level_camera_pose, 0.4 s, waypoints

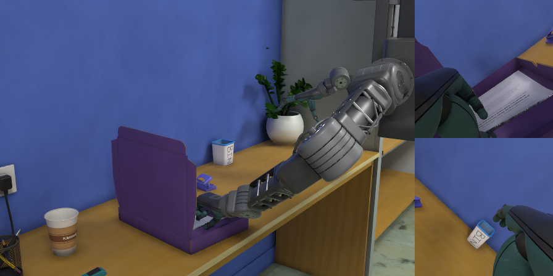R 360 382 1878, -23 97 10, -90 -25 37, 96, tips 15 -37 106, 21 130 107, 4 131 108, -12 130 104. L -16 579 1318, -36 87 35, 61 50 -62, 11, tips 15 -28 124, 15 -66 125, 6 -44 73, -10 -41 64. Base. Camera 1374, 0 24 97, 100 1 0
R590595720477597510410475537096t500500500i500500500m500500500r500500500 L496645580464587535561550438011t500500500i500500500m500500500r500500500 B500500500

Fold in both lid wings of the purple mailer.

L497643578464587535561550438011r500500501
